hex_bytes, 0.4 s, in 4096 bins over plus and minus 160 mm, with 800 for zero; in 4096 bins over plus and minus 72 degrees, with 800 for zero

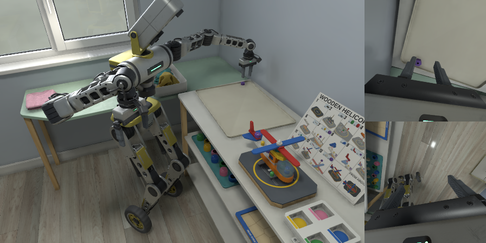R -193 578 779, 0 100 0, -56 0 -83, 110. L 396 816 1713, -1 100 2, -89 0 -45, 46. Base. Camera 917, -2 57 82, 100 4 0

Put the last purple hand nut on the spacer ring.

8008008008008008000005F275B8CB80781C6DA959800800800
